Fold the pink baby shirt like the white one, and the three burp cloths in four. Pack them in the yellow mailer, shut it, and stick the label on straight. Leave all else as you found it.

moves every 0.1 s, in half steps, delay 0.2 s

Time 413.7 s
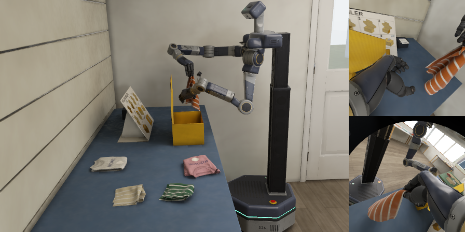C516 R530602848520597490563479425000t514543625i521553626m503549626r487547621l473549610e568568900 L523635810515565575598500480055t515488624i521418625m504418625r487418621l472416610e609640753

hold
hold
hold
L493498517504504499500t500498500i500501500m500501500r500501500l500501500
L486496534508506497500t501493500i500504500m500502500r500503500l500503500
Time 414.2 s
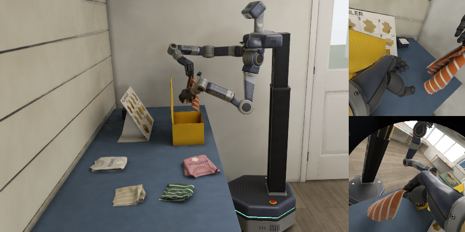C516 R530602848520597490563479425000t514543625i521553626m503549626r487547621l473549610e568568900 L523635810515565575598500480055t515488624i521418625m504418625r487418621l472416610e609640753

L485494543509508497500t500498500i500501500m500501500
L485496543510510499500t500494500i500503500m500502500r500503500l500503500e464490487
L487496543510508499500t500499500i500501500m500501500r500502500
L488498540508508497500t500495500i500503500m500502500r500503500l500503500
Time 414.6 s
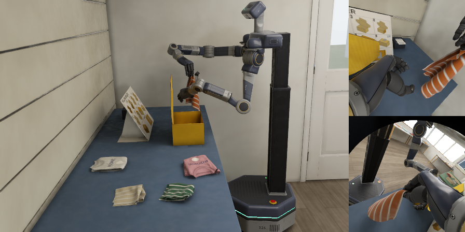C516 R530602848520597490563479425000t514543625i521553626m503549626r487547621l473549610e568568900 L520634817521560577597500474049t515484624i521421625m504419625r487420621l472419610e602638751

L489500542508508497500t500499500i500503500m500503500l500502500
L489500542509508497500t500498500i500502500m500501500r500503500l500503500
L492502543509508497500t500494499i500504500m500502500
L492502543510508499500t500498500i500504500m500505500r500503500l500503500
